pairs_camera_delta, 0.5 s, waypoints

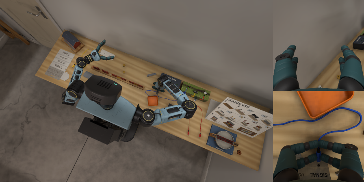R 201 -20 1324, -2 29 96, -93 -37 9, 0, tips 19 -5 108, 19 6 108, -19 11 108, -19 -10 108. L -218 -315 1105, 86 -48 20, 46 88 14, 112, tips 19 66 131, 19 -66 131, -19 -66 131, -19 66 131. Base. Camera 1294, 1 -25 -97

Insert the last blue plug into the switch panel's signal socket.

R: position x=+4 y=-12 z=+2 rotation rx=+0.7 ry=+0.3 rz=-0.5 grip=+1 thumb thumb_x=+0 thumb_y=+8 thumb_z=-7 index index_x=+0 index_y=-13 index_z=-11 middle middle_x=+0 middle_y=-15 middle_z=-12 ring ring_x=+0 ring_y=+15 ring_z=-12 | L: position x=+0 y=+0 z=+0 | base forward=+0 left=+0 turn_left=+0.0
